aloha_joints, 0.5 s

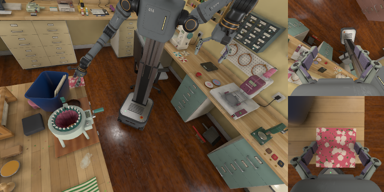R joints -10 31 76 8 -47 -127, 424 -511 866, 35 -37 -86, -72 -69 0, 106. L joints 4 147 109 146 -79 10, 402 338 1443, 0 0 -100, 0 -100 0, 106. Torso joints 939. Camera 1027 166 1756, -64 -7 -77, -32 93 18
[0.076, 2.560, 1.899, 2.550, -1.372, 0.181, 1.00, -0.166, 0.545, 1.321, 0.135, -0.812, -2.223, 1.00, 0.939]

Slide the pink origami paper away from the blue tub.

[0.072, 2.566, 1.897, 2.555, -1.369, 0.179, 1.00, -0.210, 0.526, 1.382, 0.105, -0.838, -2.192, 0.91, 0.938]
